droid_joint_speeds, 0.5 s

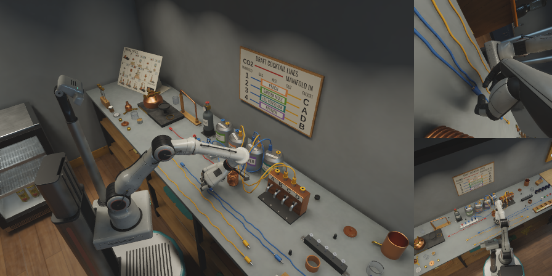R joints -3 41 76 -42 138 96, 539 82 828, -20 47 -86, -92 -39 0, 11, tips 24 44 155, 25 90 156, 9 62 105, -14 57 94, -30 55 84. Torso joints 390. Base. Camera 358 -1015 2029, 13 78 -61, 98 -21 -6

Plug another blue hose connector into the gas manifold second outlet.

[-0.01, 0.12, -0.09, 0.05, -0.04, 0.02, 0.95, 0.001, 0.005, -0.002, 0.002, -0.007, -0.002, 0.000, 0.000, 0.000, 0.000, 0.000, -0.002, 0.000, 0.000, 0.000, 0.000, 0.000, 0.000, 0.000]
